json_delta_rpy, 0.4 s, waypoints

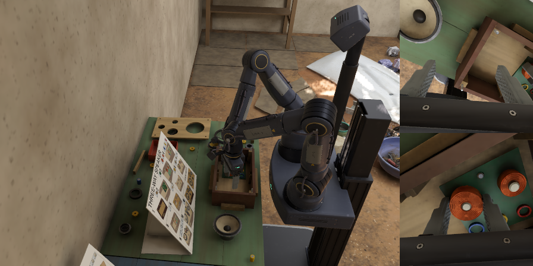R 360 -40 37, 0 0 -100, -37 -93 0, 41. L 358 169 197, 0 -1 -100, 38 -93 1, 82. Base. Camera 386 1191 1209, 7 -79 -61, -100 -10 1

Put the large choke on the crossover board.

{"right": {"position": {"x": -0.1, "y": -0.4, "z": -5.7}, "rotation": {"roll": 0.2, "pitch": -0.1, "yaw": 0.1}, "grip": 0.29}, "left": {"position": {"x": 0.1, "y": -0.1, "z": 0.2}}}
